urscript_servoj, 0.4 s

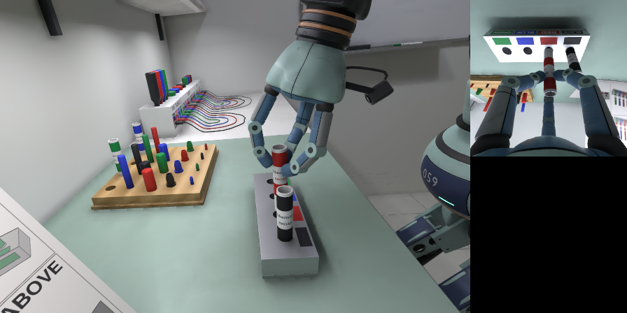R joints -29 12 113 -26 32 -11, 434 205 127, 31 0 -95, 48 87 15, 16, tips 0 -14 146, 15 8 146, -14 8 146. Torso joints 202. Base. Camera 475 514 277, 6 -91 -41, -100 -3 -9
servoj([-0.5115, 0.2141, 1.9756, -0.4542, 0.5611, -0.1973])
rq_move(227)
set_thumb([0.000, -0.014, 0.146])
set_index([0.015, 0.008, 0.146])
set_middle([-0.014, 0.008, 0.146])
set_torso([0.202])
set_base([0.000, 0.000, 0.0000])

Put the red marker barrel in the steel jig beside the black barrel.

servoj([-0.5079, 0.2315, 1.9830, -0.4702, 0.5378, -0.1811])
rq_move(253)
set_thumb([0.001, -0.007, 0.142])
set_index([0.004, 0.002, 0.140])
set_middle([-0.006, 0.004, 0.142])
set_base([0.000, 0.000, 0.0001])
